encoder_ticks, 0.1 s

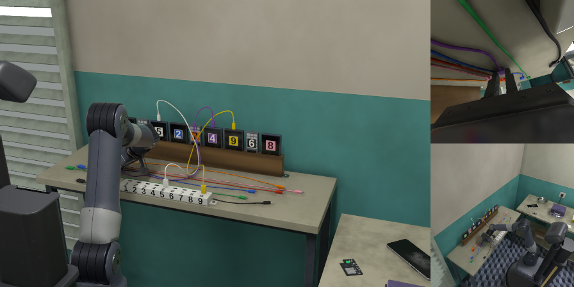R joints -9 31 82 50 55 90, 563 220 868, 21 67 -71, -95 30 -1, 15. Torso joints 305. Base. Camera -868 -686 1639, 87 32 -38, 34 -94 -2
1949,2403,2983,2621,2677,3073,15,305,0,0,2048

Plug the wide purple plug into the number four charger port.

1947,2406,2982,2616,2680,3079,0,305,0,0,2048
